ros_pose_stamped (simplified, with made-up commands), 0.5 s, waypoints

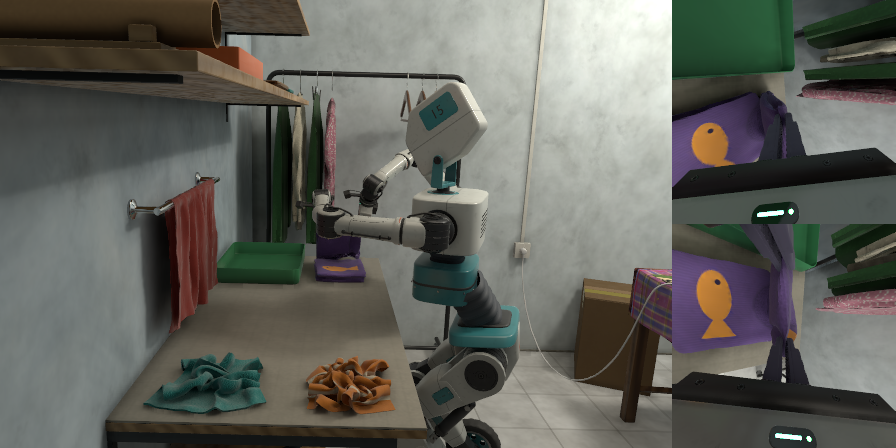R 445 -261 894, 37 -49 -79, 20 -79 58, 7. L 571 -206 893, 27 -74 -62, 29 -55 78, 7. Base. Camera -219 1709 1349, 35 -91 -20, -93 -36 3
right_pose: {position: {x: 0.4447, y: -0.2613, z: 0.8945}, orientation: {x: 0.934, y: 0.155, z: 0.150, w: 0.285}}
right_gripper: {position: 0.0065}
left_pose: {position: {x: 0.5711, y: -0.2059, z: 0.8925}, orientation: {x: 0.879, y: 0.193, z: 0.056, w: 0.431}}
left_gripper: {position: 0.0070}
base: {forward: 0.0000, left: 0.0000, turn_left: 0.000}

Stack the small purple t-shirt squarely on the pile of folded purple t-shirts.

right_pose: {position: {x: 0.3992, y: -0.1559, z: 0.8019}, orientation: {x: 0.930, y: 0.155, z: 0.152, w: 0.295}}
right_gripper: {position: 0.0043}
left_pose: {position: {x: 0.5249, y: -0.1019, z: 0.8006}, orientation: {x: 0.904, y: 0.193, z: 0.042, w: 0.378}}
left_gripper: {position: 0.0067}
